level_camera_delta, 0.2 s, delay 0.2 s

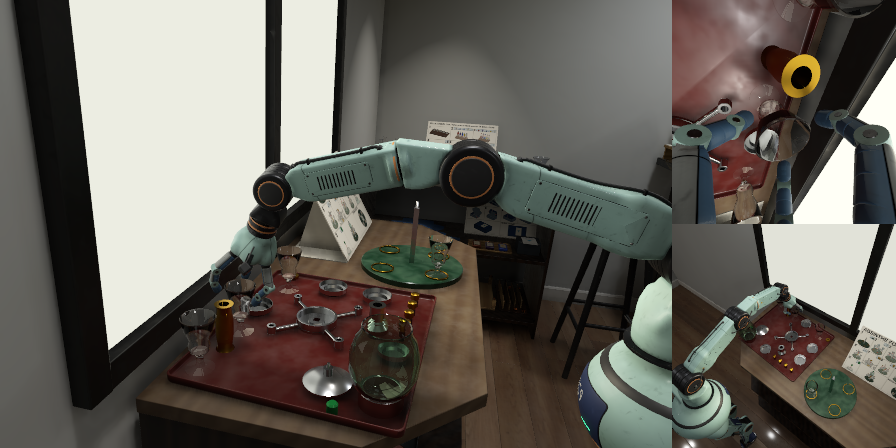R -181 449 933, -32 92 20, -78 -38 50, 78, tips 0 -47 146, 41 23 146, -41 23 146. Base. Camera 562, 1 31 95, 100 -4 0

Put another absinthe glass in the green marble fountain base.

R500511500500500500491t500503500i497499500m503498500 B500500500
